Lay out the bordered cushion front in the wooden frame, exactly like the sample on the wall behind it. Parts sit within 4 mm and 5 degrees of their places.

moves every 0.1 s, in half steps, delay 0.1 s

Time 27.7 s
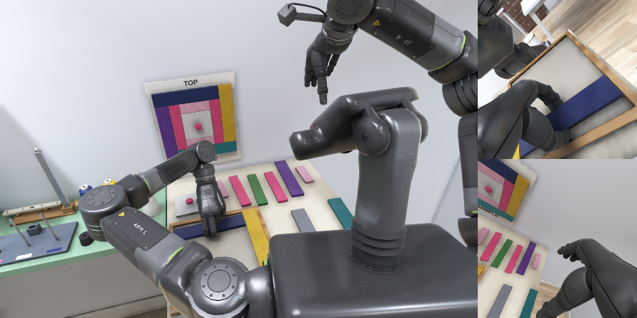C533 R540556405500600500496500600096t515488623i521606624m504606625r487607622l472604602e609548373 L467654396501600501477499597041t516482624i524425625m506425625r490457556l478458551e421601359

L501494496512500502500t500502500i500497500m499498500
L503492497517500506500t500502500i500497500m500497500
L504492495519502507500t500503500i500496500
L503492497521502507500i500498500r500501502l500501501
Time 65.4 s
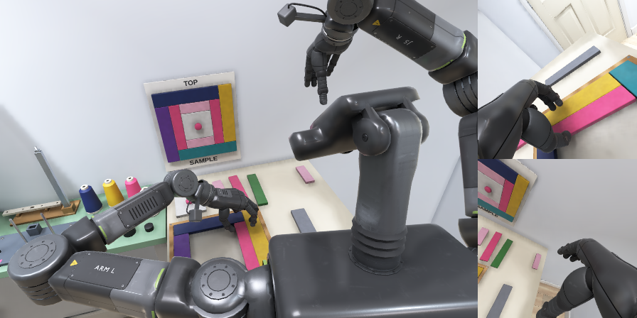C533 R540556405501600500496500600096t515488623i521606624m504606625r487607622l472604602e609548373 L492646391518598504405519476044t515483624i524424626m506424626r490460566l479461559e407604330

L499494606497494514500
L499496606497494514500
L499496606499494515500e545486583
L499496606499496515500e553480584
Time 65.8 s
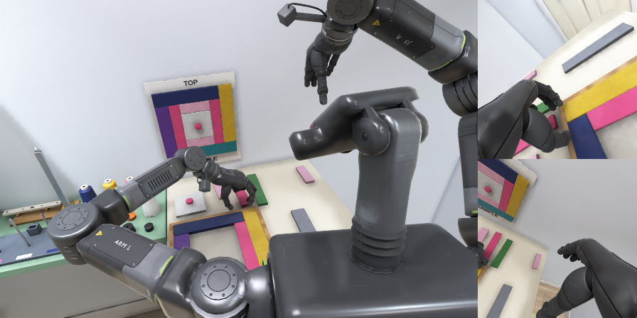C533 R540556405501600500496500600096t515488623i521606624m504606625r487607622l472604602e609548373 L491646413509600501404509473044t515483624i524424626m506424626r490460566l479461559e414602348

L498500603498496512500
L498510597499496508500
L497520577
L497522550501498503500
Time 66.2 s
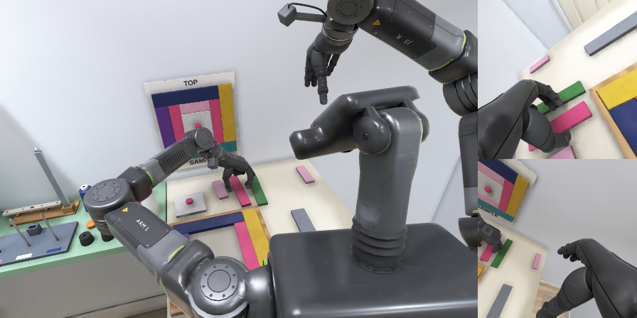C533 R541556405500600500496500600096t515488623i521606624m504606625r487607622l472604602e609548373 L490646434501600499405501470044t515483624i524424626m506424626r490460566l479461559e425600364

L500518523
L502508507
hold
hold
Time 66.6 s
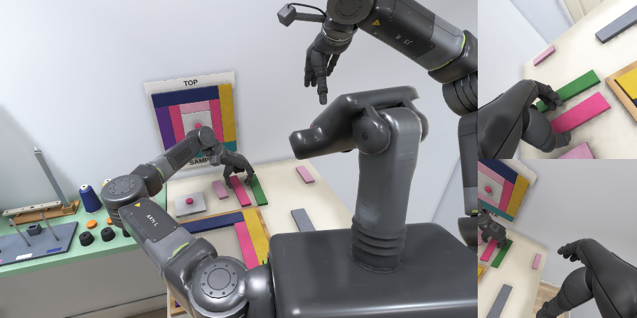C533 R540556405501600500496500600096t515488623i521606624m504606625r487607622l472604602e609548373 L490650441500600500405500469044t515483624i524424626m506424626r490460566l479461559e429602369

hold
L501510498
L503520499
L503526499
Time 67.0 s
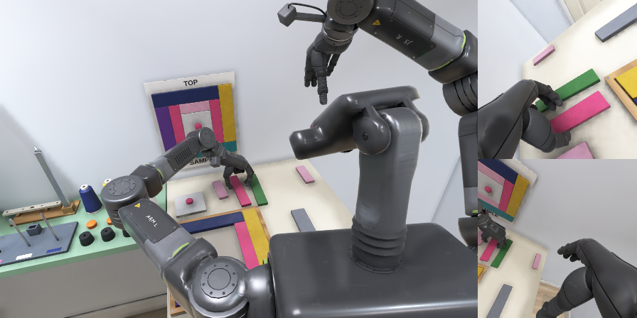C533 R540556404500600500496500600096t515488623i521606624m504606625r487607622l472604602e609548373 L489652441500600500405500469044t515483624i524424626m506424626r490460566l479461559e429603368

L503522499
L501514498
hold
hold
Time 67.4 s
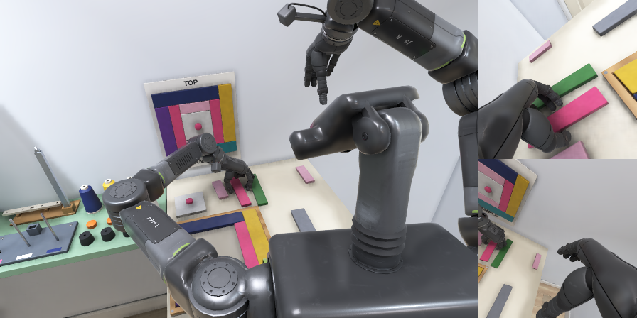C533 R540556404500600500496500600096t515488623i521606624m504606625r487607622l472604602e609548373 L489656441500600500405500469044t515483624i524424626m506424625r490460566l479461559e429605369

Lt500494500i500506500m500506500
Lt500489500i500512500m500511500
Lt500488500i500513500m500512500
Lt500490500i500507500m500506500
L503500497t500496499i500502499m500501499
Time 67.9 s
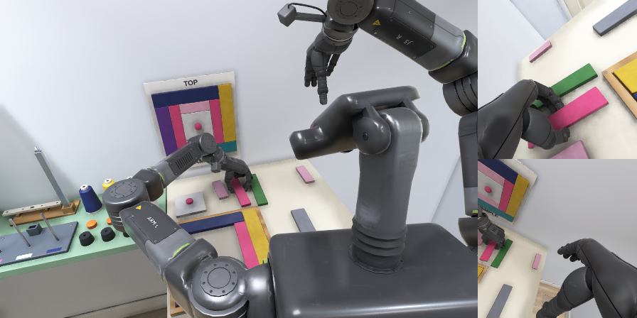C533 R540556404500600500496500600096t515488623i521606624m504606625r487607622l472604602e609548373 L489656441500600500405500469031t515478625i524432626m506432626r490460566l479461559e429605368

Lt501491497i499503498m500502498r500500498l500499498
Lt501487496i499506498m500505497r500500497l501500497
Ll501500497
L501482496i499507498m500506498r500500497l501499497e501488503
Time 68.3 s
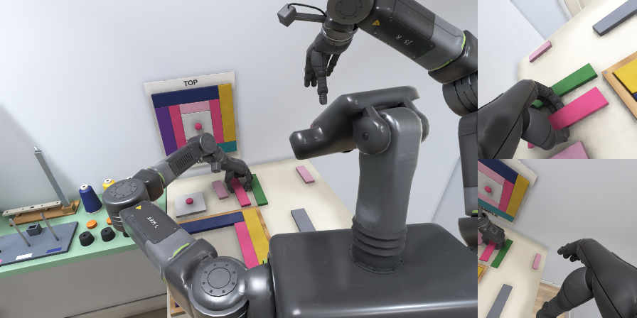C533 R540556405500600500496500600096t515488623i521606624m504606625r487607622l472604602e609548373 L489656441500600500405500469030t515477624i524432626m506431625r490459564l479461558e429605368

L501454496r500500497l500500498e500476500
L498438489l500500498e494472494
L496448475500502500500r500500497l500500498
L488468460
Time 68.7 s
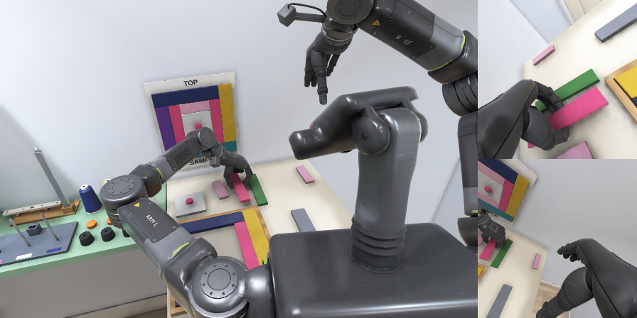C533 R540556405500600500496500600096t515488623i521606624m504606625r487607622l472604602e609548373 L489649440500600500405500469030t515477624i524432625m506432625r491460561l479461555e429601368

L485480446500502500500t502488498r499500497l500499498
L478486429502504501500
L471490407
L465494393502504501500t501487497i499506499r500499499l500499499e445500413
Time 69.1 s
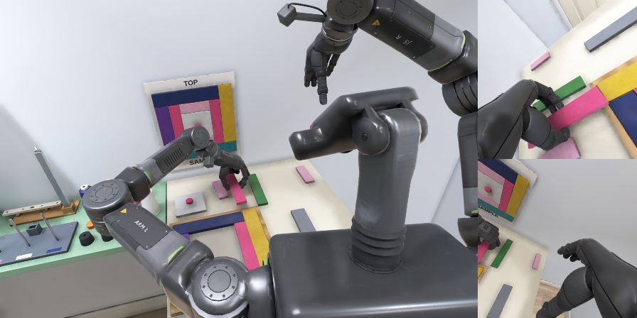C533 R540556405500600500496500600096t515488623i521606624m504606625r487607622l472604602e609548373 L486645430500600500404500471030t515477624i524432625m506432625r490460558l479460552e422600360

L465496388502504501500e446500401
L463498386502506501500
L465500388502506501500r500499499l500499499
L465498388
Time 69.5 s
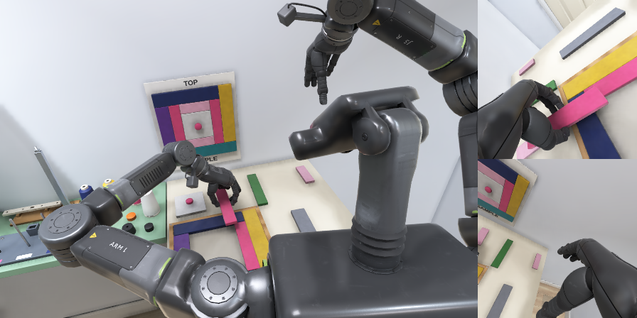C533 R540557404500600500496500600096t515488623i521606624m504606625r487607622l472604602e609548373 L478644408500600503403500474030t515477624i524432626m506432625r490459557l478459551e411601340

L463498386502504501500
L465502388r500498499
L465506393499504502500
L471512412
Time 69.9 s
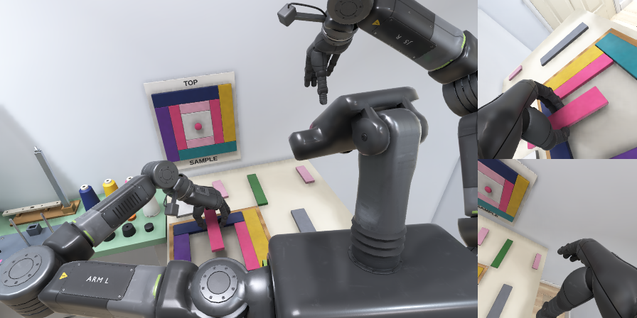C533 R540556404500600500496500600096t515488623i521606624m504606625r487607622l472604602e609548373 L471645386499600505403501476030t515477624i524432626m506432625r490458556l478458551e405604317

L481518440
L492518468498502499500
L498510487
hold
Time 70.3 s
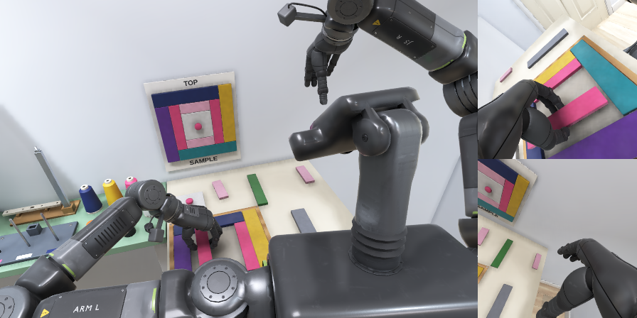C533 R540556404500600500496500600096t515488623i521606624m504606625r487607622l472604602e609548373 L466648373499600505403500478030t515477624i524432626m506432625r490457556l478458550e406605302

hold
hold
L500502500
L500506500
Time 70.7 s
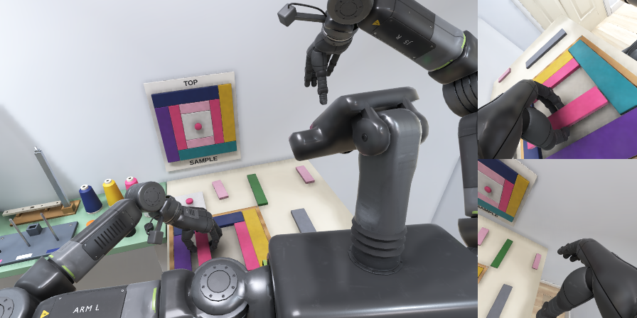C533 R540556405500600500496500600096t515488623i521606624m504606625r487607622l472604602e609548373 L466648373499600504402500478030t515477624i524432626m506432625r490457556l478458550e406605301

L502510501
L503510499
L503508497
L502508494
